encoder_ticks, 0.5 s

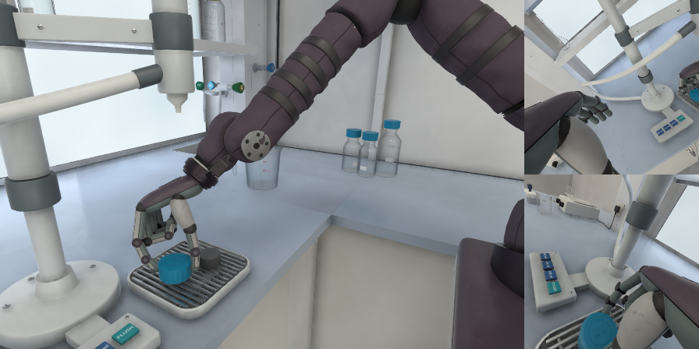R joints -12 45 14 107 -41 0 22, 601 112 55, -11 28 -95, 78 62 9, 38, tips 16 -13 140, 21 49 140, 5 31 67, -9 29 61, -21 30 56. L joints -14 -22 -13 111 -26 54 3, 434 395 380, 0 0 -100, -100 0 0, 114, tips 15 24 137, 21 -109 141, 4 -109 141, -13 -110 136, -28 -111 118. Torso joints 528. Camera 222 401 358, 50 -80 -31, -85 -53 0
1912,2560,2212,3270,1585,2052,2301,38,16,-13,140,21,49,140,5,31,67,-9,29,61,-21,30,56,1884,1798,1903,3311,1748,2666,2079,114,15,24,137,21,-109,141,4,-109,141,-13,-110,136,-28,-111,118,528

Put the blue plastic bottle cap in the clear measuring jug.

1891,2394,2082,3387,1671,1927,2236,23,16,-9,140,20,43,137,5,31,67,-9,29,62,-21,30,56,1884,1799,1903,3311,1748,2665,2079,114,15,24,137,21,-109,141,4,-109,141,-13,-110,136,-28,-111,118,528
